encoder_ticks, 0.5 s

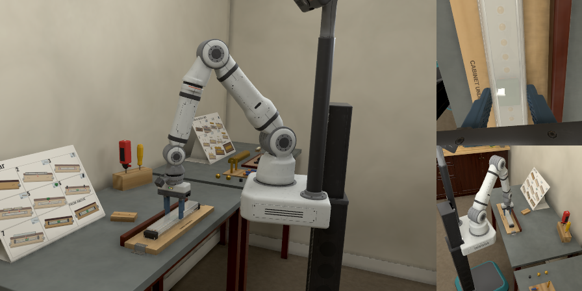R joints -26 35 130 -3 15 133, 411 167 51, -1 -2 -100, 97 -23 0, 45. Torso joints 609. Base. Camera 35 1494 587, 16 -97 -20, -98 -17 3
1753,2451,3528,2010,2224,3558,45,609,0,0,2048

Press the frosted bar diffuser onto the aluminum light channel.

1761,2464,3535,2054,2196,3508,39,609,0,0,2048
